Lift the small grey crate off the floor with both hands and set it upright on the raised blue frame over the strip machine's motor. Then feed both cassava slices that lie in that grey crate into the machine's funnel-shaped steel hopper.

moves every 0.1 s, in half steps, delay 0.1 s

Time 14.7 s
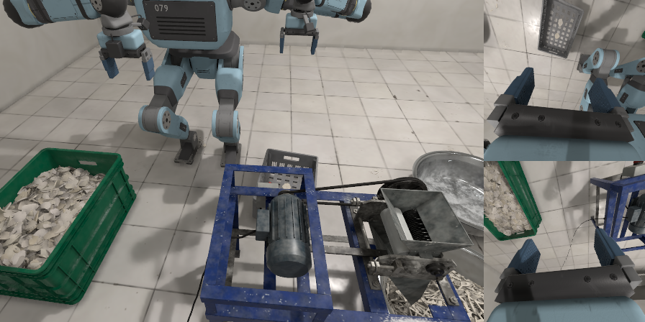C542 R425581425500600500599500487094e340551474 L547588483500600500401500513094e616571550

hold
R500506500 L500506500
R500520500e500520500 L500520500e500518500
R500536500e500536500 L500534500e501536498
R500544500e500544500 L500542500e501546498
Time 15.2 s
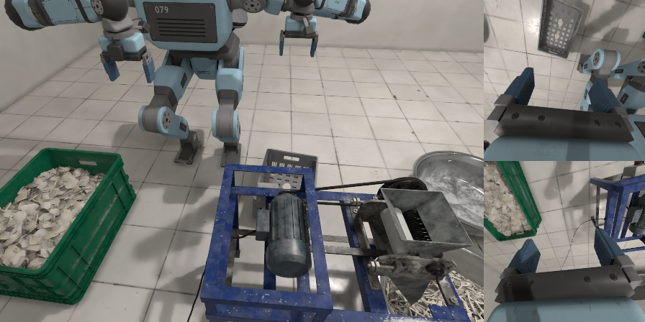C542 R425584425500600500599500487094e340553474 L547591484500600500401500513094e616572550

R500538500e500542500 L500540500e501542498
R500528500e500532500 L500530500e500532500
R500514500 L500514500e500516500
R500504500
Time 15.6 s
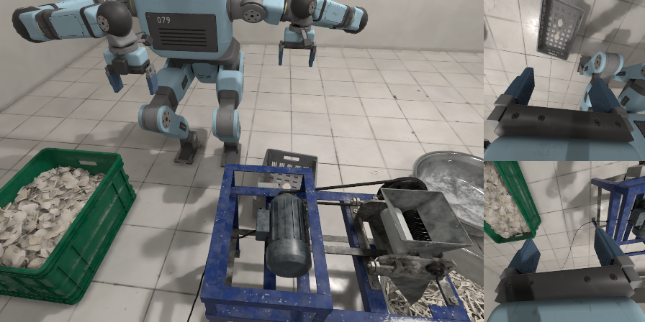C542 R425592425500600500599500487094e340562474 L547599483500600500401500513094e616582550

hold
hold
hold
R496512505500506500472 L502514501500494500472
R491526509498512499500 L505530504500488500500
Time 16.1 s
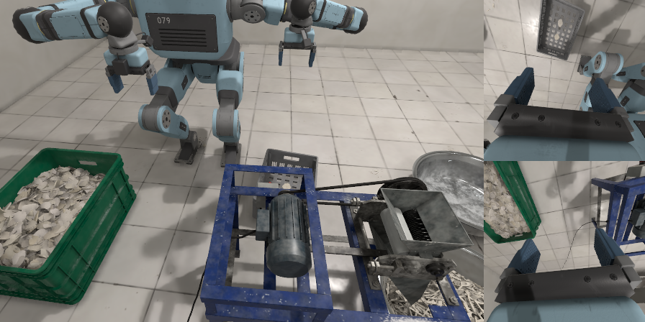C542 R425592425500600500599500486094e340562474 L547599483500600500401500512094e616582550

R484544515498520499500 L508550511499482497500
R479558521498528499500 L513568515499474497500
R476566524498534499500 L515582520499468497500
R475570526498534499500 L516588523497468496500
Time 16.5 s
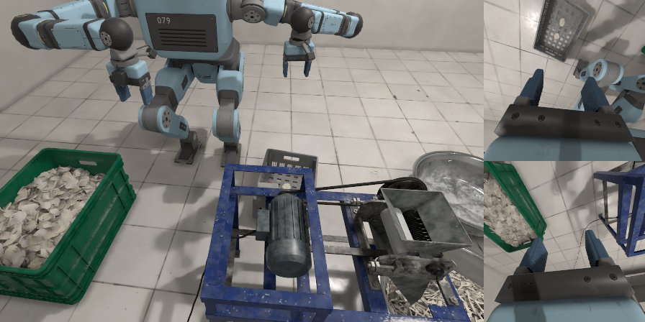C542 R421603429500600498595499469066e335567476 L550612486501600500400501495066e615588556

R476570528497534496500 L516590527497470496500e485534564
R474570527497534496500 L515590529499470497500
R473570525499534497500 L514588531499470497500
R476572524499534497500 L516590532496472498500
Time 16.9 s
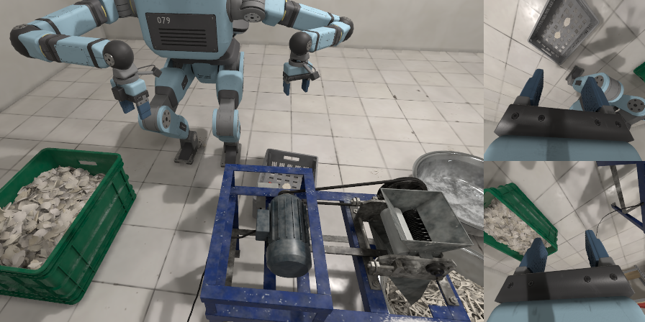C542 R416619435502600496583496445066e326576480 L553632492504600499404504472066e612596570

R476570526497534496500 L515590534496474498500
R474568527497534496500 L514586535499474497500e463550569
R475570526499534497500 L513586537499474497500e456554570
R475570526499534497500 L513588537496476498500e459536564
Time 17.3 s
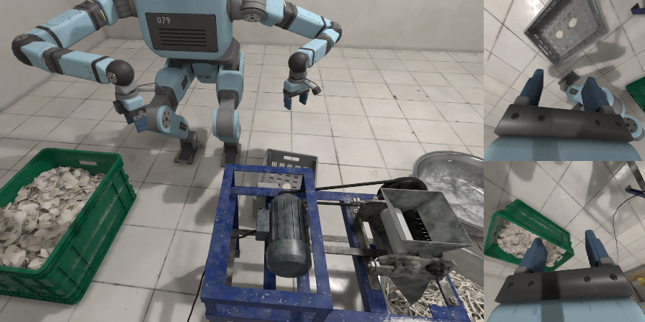C542 R410635440503600494565494424066e319585485 L557652500506600499412504452066e605605585

R475570526497534496500 L515588538496476498500e462522562
R475570526497534496500 L514586540498476499500
R475570526499534497500 L514584540498478499500
R475572526500534496500 L514586540497478496500
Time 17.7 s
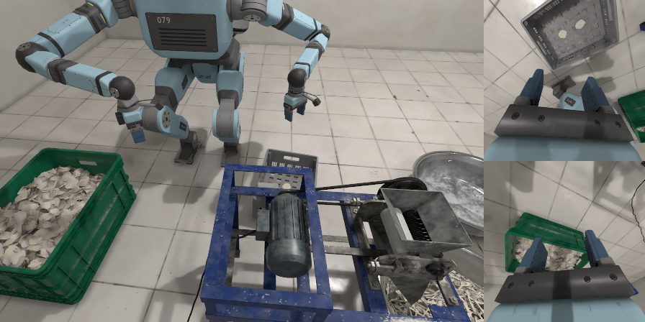C542 R404651446503600492543491410066e313594491 L560672508507600498423504437066e597612599

R475572526498534495500 L513586542497478496500
R475570526497534496500 L513584542498478499500e459518545
R474570527498534495500 L513584544498480499500e459518540
R475570526498534495500 L513584544496480498500e455520539
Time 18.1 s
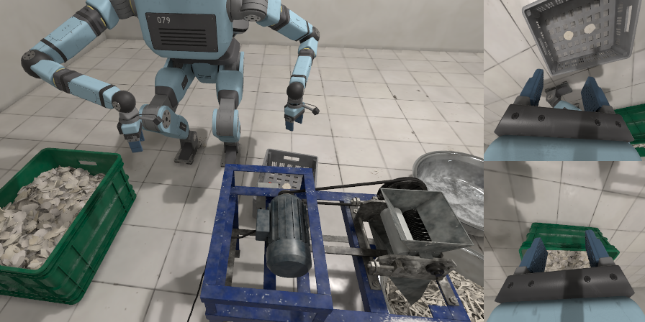C542 R399667452504599489517489402066e308603499 L563692518509600498435504424066e587617610

R475570526500534496500 L513584544496480498500
R475570526500534496500 L514584544496480498500
R475570526498534495500 L514582546496480498500
R475570526498534495500 L512582545498482499500
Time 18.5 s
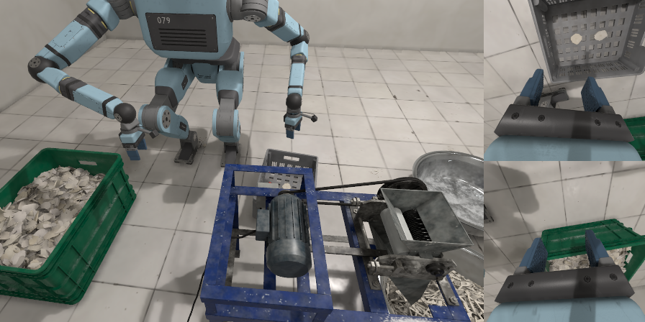C542 R393682458505599487490488401066e305612507 L566711528511599497447503415066e576622618

R475570526498532495500 L513582544498482499500e459524516
R475570526499532493500 L512584545496482498500e458524513
R475568526499534493500 L513582548496482498500e456524513
R475568526498534495500 L514580546498482499500e456526508
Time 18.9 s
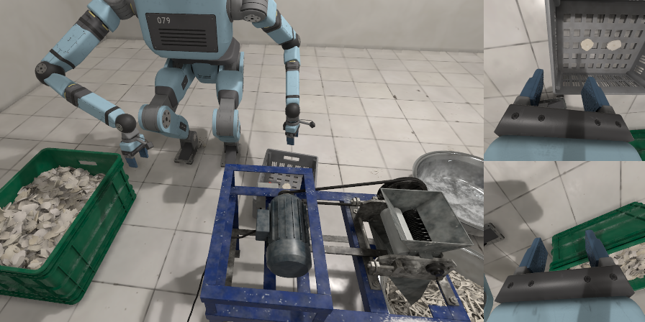C542 R387698464506599485464488407066e302620516 L569730538512599496460501408066e566628623

R477564525498530495500 L512572541498484499500e463524503
R479554521500526496500 L508560535498488499500e471520502
R486538516500518496500 L506542525498492499500e479514501
R491524509499512497500 L504528515498494499500e487510500
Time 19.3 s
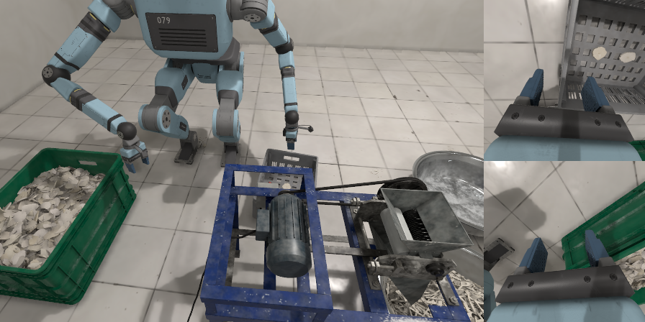C542 R383711469506598483444490418066e301627524 L571745546513599496470500405066e558633623

R496510503 L503512508
hold
R500500500 L500500500
hold
L500502500
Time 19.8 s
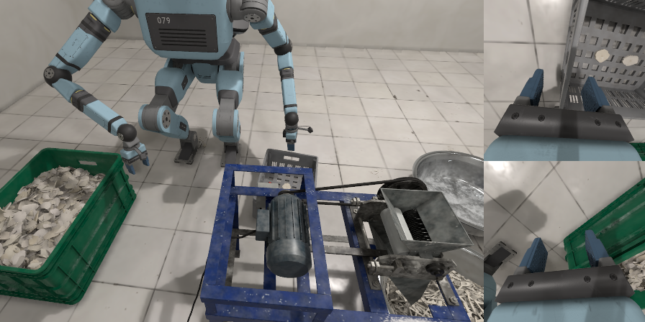C542 R382713469506598482441490420066e301628526 L572747548513599496472500404066e557634623

L503514499
L504530497
L505548494
L506560492
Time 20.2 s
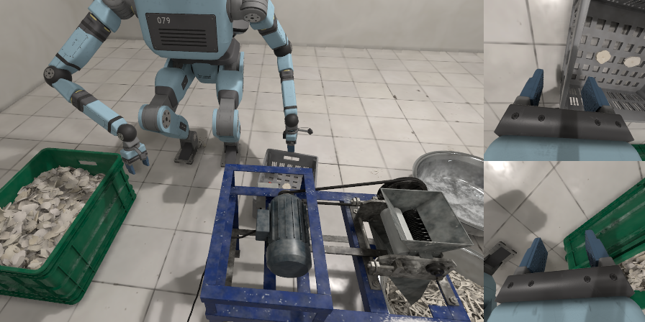C542 R382714469506598482441490420066e301628526 L572751548513599496472500404066e556636622

L506560492
L505550494501498498460
L504534495501498498460
L503520499500500500460
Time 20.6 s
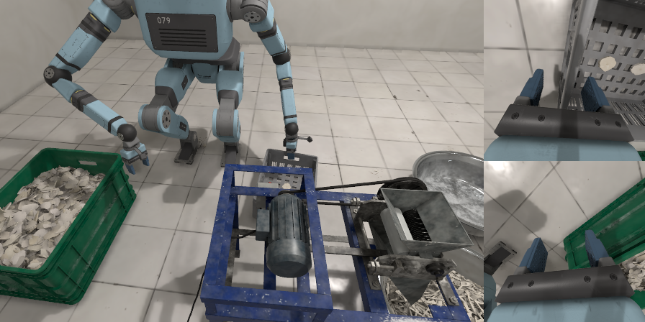C542 R382713469506598482441490420066e301628526 L574763546514599496473500404066e554644614

L501510498500500500460
L500502500500500500468
hold
hold
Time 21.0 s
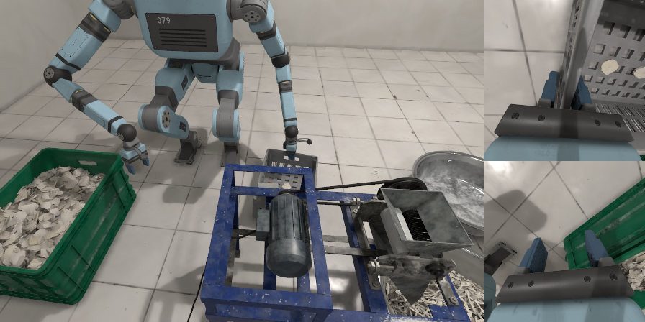C542 R382713469506598482441490420066e301628526 L574766546514599496473500404020e553646612

hold
hold
R500502500500502500500 L504500495500506500500
L509500486500512500500
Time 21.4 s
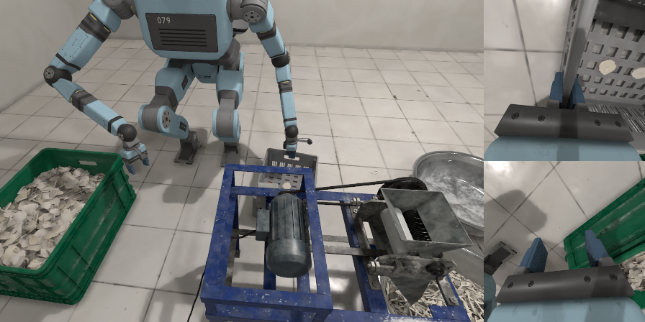C542 R382713469506598482441490420066e301628526 L574766546514599496473500404010e553646612

R500504500501504498500 L516500470500522500500
R501506498501506498500 L520500458500530500500e550494464
R500508500501508498500 L524498449500532500500e556494456
R500510500501508498500 L526498444500534500500
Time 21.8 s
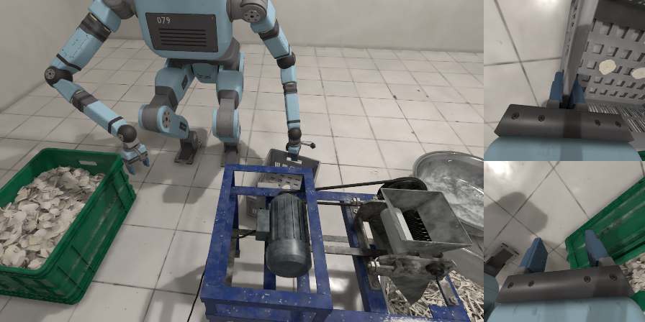C542 R382715469507598483438491422066e301629526 L578766538513599494458500409010e560645607

R500514500501510498500 L524498434500536500500
R502514501501512498500 L523498433500536500500
R499516502501514498500 L521498432501536498500
R498516499501514498500 L517498431499536497500
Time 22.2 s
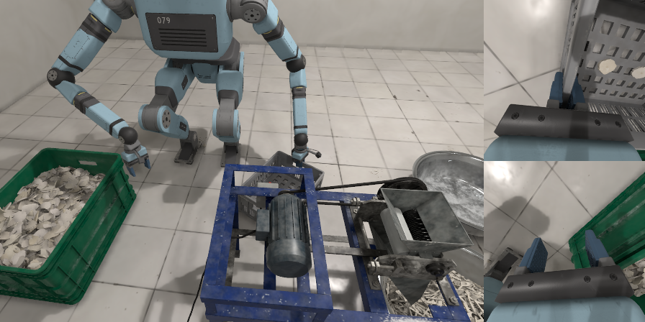C542 R382718469507598483431492428066e302631527 L583766524510599491435500424010e571645595

R500516500501514498500 L513498426499536497500
R502516501499514497500 L507498424499536497500
R500516500499512497500 L497498421498536499500
R500516500501512498500 L487498421498534499500
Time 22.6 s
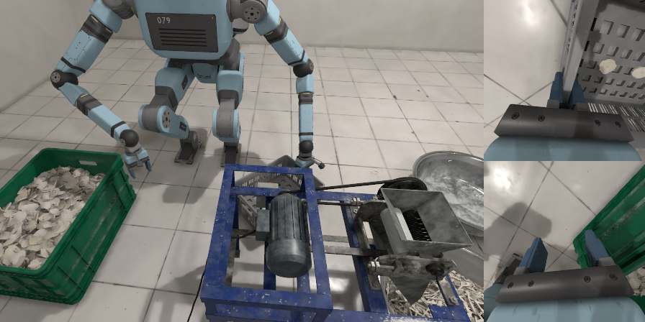C542 R382721469507598482424494436066e304634529 L585766508507599489416500445010e578645580

R500516500502514496500 L471498420498530499500
R500514500502514496500 L456498424498528499500
R500514500501514498500 L443498433498522499500
R500516500501514498500 L432498443498518499500
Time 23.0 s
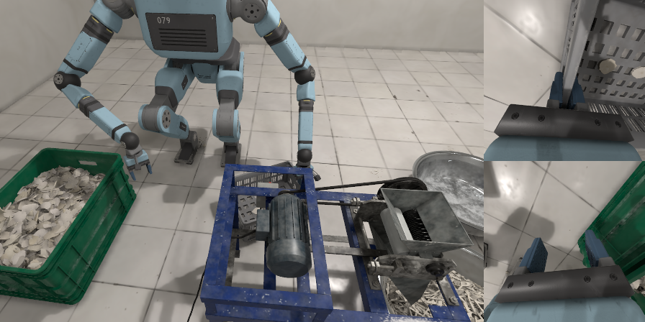C542 R382725469507598483417496444066e305636530 L578766490505599488406500466010e578648567

R500518500501514498500 L424498451498512499500
R500516500501514498500 L421498456498508499500
R500514500501512498500 L418498463498504499500
R502516501499512497500 L416498467
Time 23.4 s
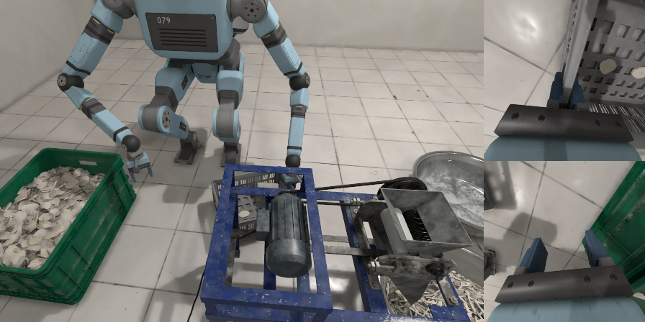C542 R382728469506598483412498453066e307639532 L560766480504599488404500474010e572653560

R502518501500514496500 L416498472498502499500
R500516500502514496500e506506501 L413498474
R499514497501514498500 L414498477
R500516500501514498500 L414498477e459520483
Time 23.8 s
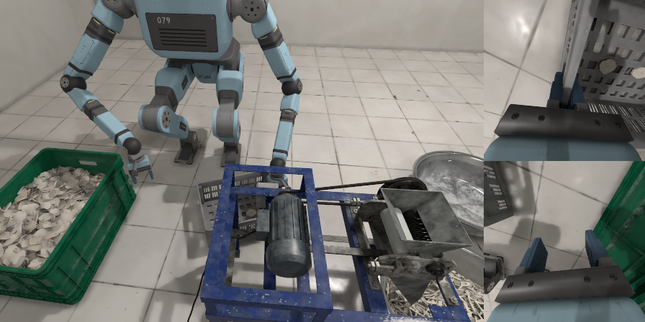C542 R382732469507598483407500463066e309641533 L541766474504599488403500474010e562659557

R500516500501514498500 L414498475
R500516500501514498500 L412498476498500499500
R502516501501512498500 L414498477498498499500
R500516500501512498500 L415498478
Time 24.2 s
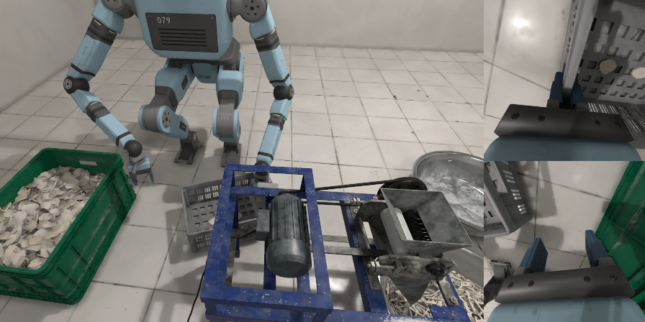C542 R382736469507598483404502473066e311643534 L522766469504599487403500474010e552664553

R500516500501514498500 L415498478
R500516500502514496500 L415498478e460510468
R500516500500514496500 L420498478e478502452
R500514500499514497500 L424498478e486498445
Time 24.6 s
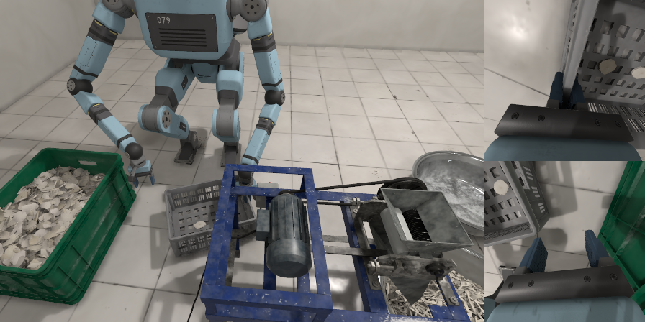C542 R382739469507598483402504483066e313645535 L503766464504599487404500473010e541667547

R500514500501512498500 L424498478e480498449
R500514500501512498500 L428498479498504499500e474498452
R500512500501512498500 L429498482498506499500e476494449
R500512500501510498500 L434498480498510499500e478490443
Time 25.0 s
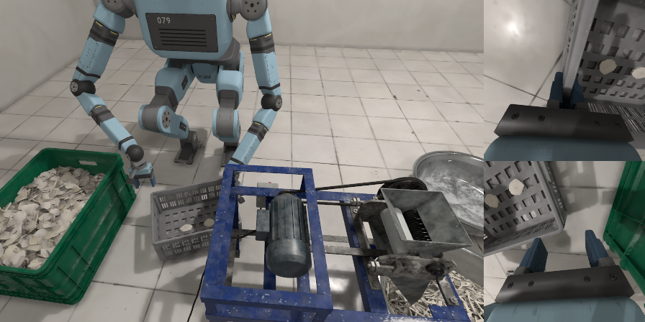C542 R382742469507598483400506493066e315648537 L486766459504599487403500474010e536667535

R500510500501508498500 L453498473498520499500e482490449
R502508501500506500500 L474500470498528499500
R500506500500506500500 L494500475498528499500
R500506500 L506500478498524499500
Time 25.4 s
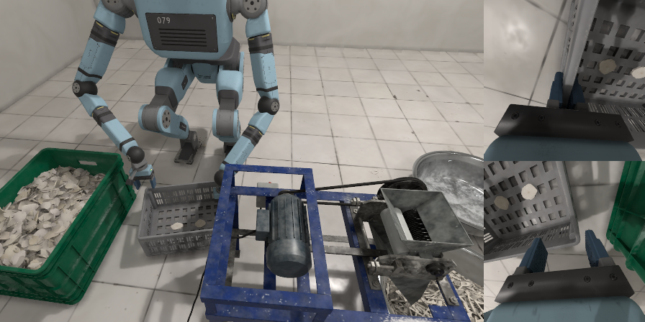C542 R382745469507598483400507499066e317649537 L477766453501599487401500490010e531665524

R500504500501504498500 L510500483498516499500
L508500488498510499500
L504500495498506499500
hold
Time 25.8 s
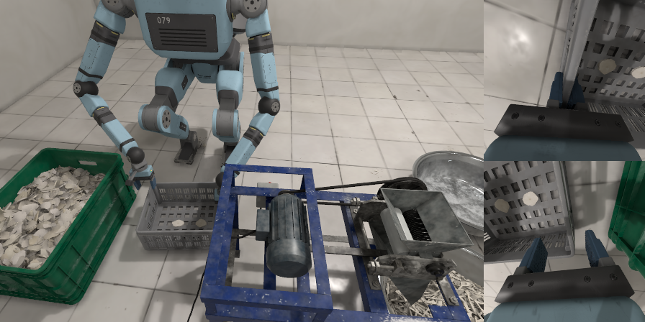C542 R382745469507598483400508501066e317649538 L479766450500599487400500500010e531664520

hold
R500516500
R500532500
R499550502499500502500
R499562502
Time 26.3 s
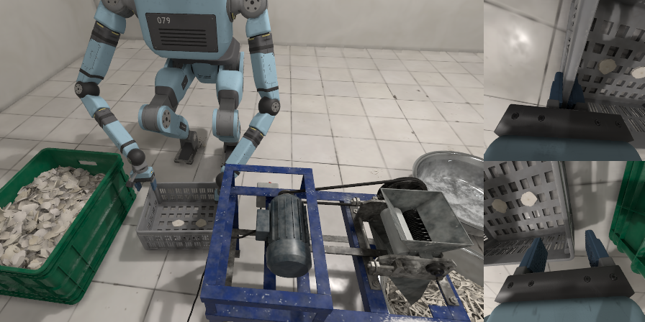C542 R382749469507598483400507501066e319651538 L479766450500599487400500500010e531664520

R499560502
R500550500500500500460
R500536500500500500460
R500522500500500500460
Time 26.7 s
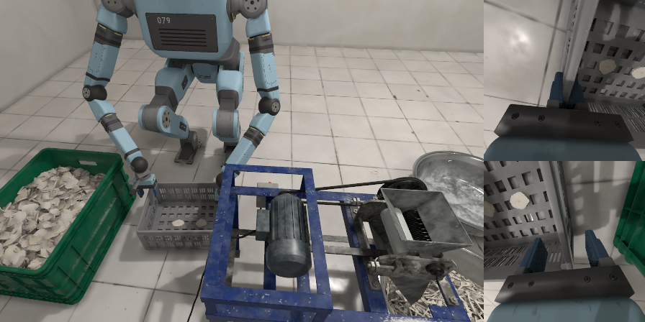C542 R382762469506598483400507501066e327655537 L479766450500599487400500500010e531664520

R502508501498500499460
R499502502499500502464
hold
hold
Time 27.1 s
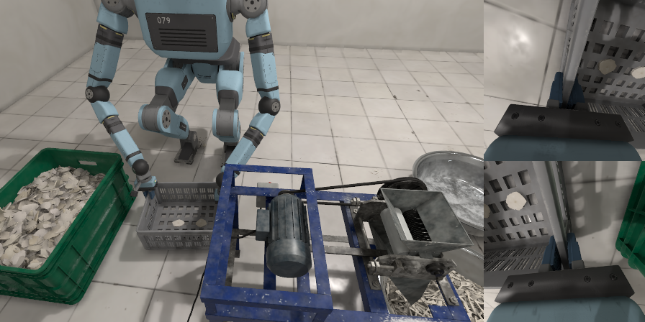C542 R382765470506598482400506501012e329656537 L479766450500599487400500500010e531664520

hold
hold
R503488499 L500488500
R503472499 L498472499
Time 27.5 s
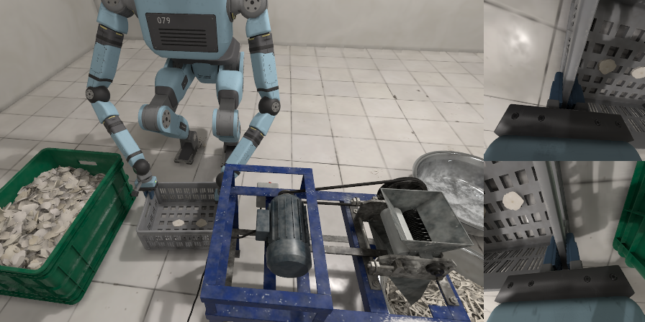C542 R382765470503598482400503500011e330656536 L479766450500599487400500500010e531664520

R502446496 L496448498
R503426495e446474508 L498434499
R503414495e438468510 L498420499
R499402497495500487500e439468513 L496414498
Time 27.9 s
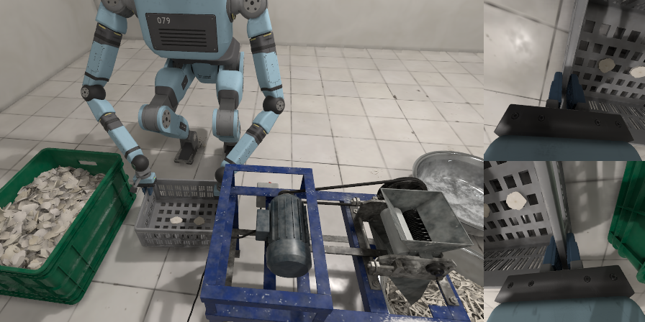C542 R382755470501599484400502501013e324653536 L479756450500599486400500501012e538663522

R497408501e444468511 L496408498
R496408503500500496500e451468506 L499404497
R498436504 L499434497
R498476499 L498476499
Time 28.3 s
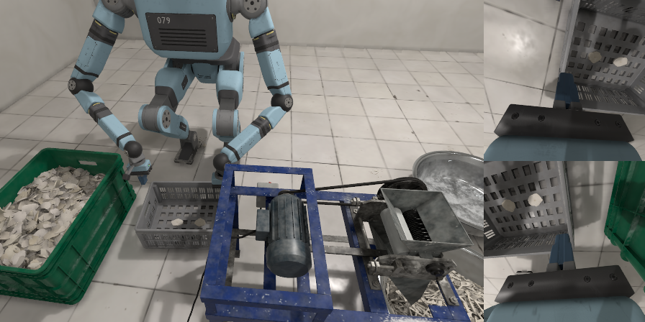C542 R381734470507598482400507501000e311645539 L478736450500599486400500501000e547660523

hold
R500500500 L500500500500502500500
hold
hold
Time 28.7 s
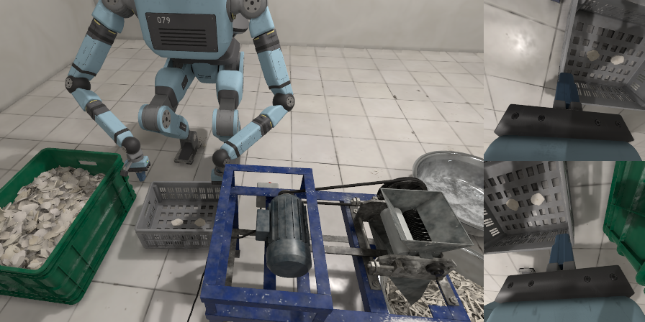C542 R381731469507598482400508501000e310644539 L478732450500599486400500502000e548660523

R499512502500500500540 L499512502500500500540
R498526504500500500540 L500526504500500500540
R497546507500500500540 L500546509500500500540
R495562511500500500540 L499562511500500500540
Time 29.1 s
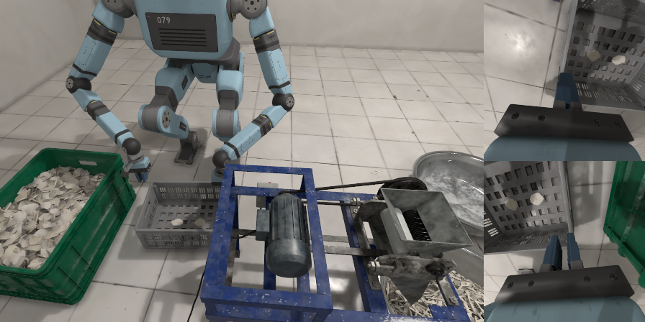C542 R381734470507598482400508501023e311645539 L478735451500599486400500502001e547660523

R497574512502500501524 L498572510500500500540
R497578507 L499576506500500500524
R500574500 L499574502
R502566496 L500566496
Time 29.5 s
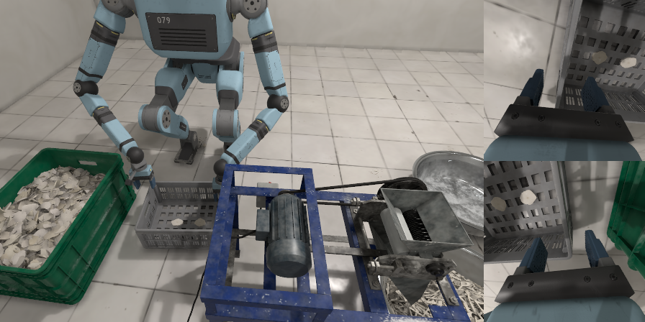C542 R380749472507598483400507501065e318650540 L478751453500599486400500502066e541663524

R503554495 L500554496
R503542495499500502460 L500542496499500502460
R502528496499500502460 L500528496499498502460
R502518496500500500460 L500516496500498500460
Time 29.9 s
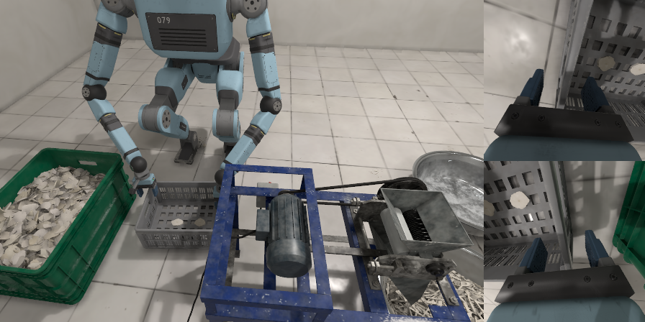C542 R381762471507598483400507501065e326654538 L478764452500599486400500502066e533664522

R499508497498500499460 L501506498500500500460
R500500500498500499460 L500502500500500500475
R500500500500500500475
hold
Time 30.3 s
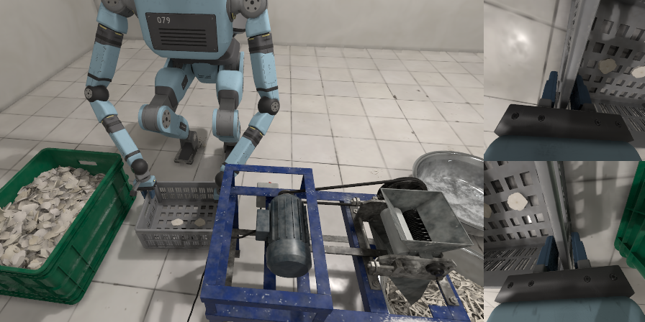C542 R381764470507598482400507501024e328655538 L478766451500599486400500501015e531664522

L500500500500500500500
hold
hold
R501488498 L499488497
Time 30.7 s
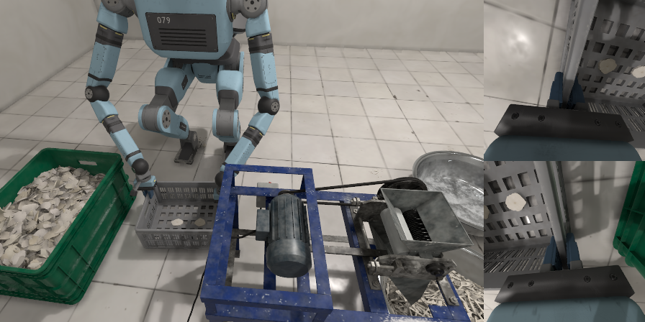C542 R381764470504598483400505502011e329655537 L478766451500599486400500502010e531664522

R500472496e475486497 L497472496e521496499
R500446491e459478498 L497448492
R499428488e450474503 L497432488
R497412488 L495422487
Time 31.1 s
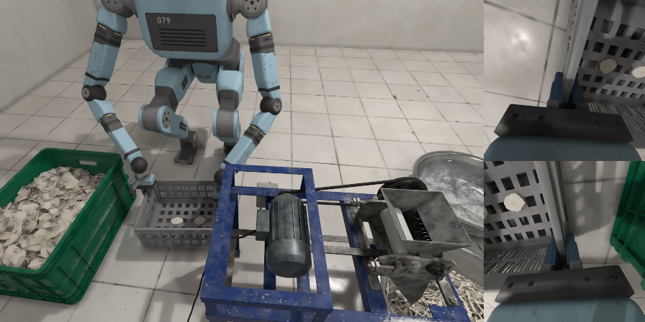C542 R380759470503599484400504502011e325653536 L477760451500599487400501502010e534663521

R497406488 L495414487
R497404488 L495408487
R498400486497498488500 L496404485
R499396484 L495400482e532484489
